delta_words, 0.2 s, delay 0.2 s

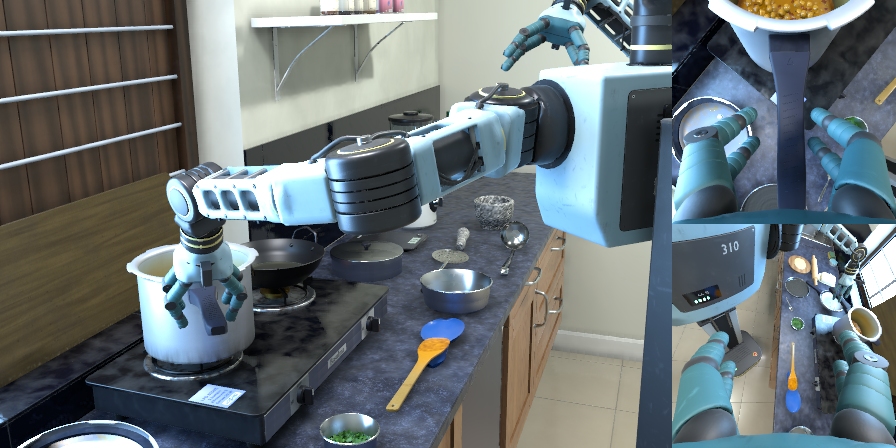R 362 95 1349, -42 67 -61, -90 -27 33, 112, tips 19 -66 131, 19 66 131, -19 66 131, -19 -66 131. L -214 422 1082, -10 91 40, 96 -1 27, 55, tips 19 36 131, 19 -36 131, -19 -36 131, -19 36 131. Camera 1505, -1 26 96, 100 3 0

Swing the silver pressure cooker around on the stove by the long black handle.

R right 0 tipaway 0 L right 3 up 1 close 7t500495500i500505500m500505500r500495500
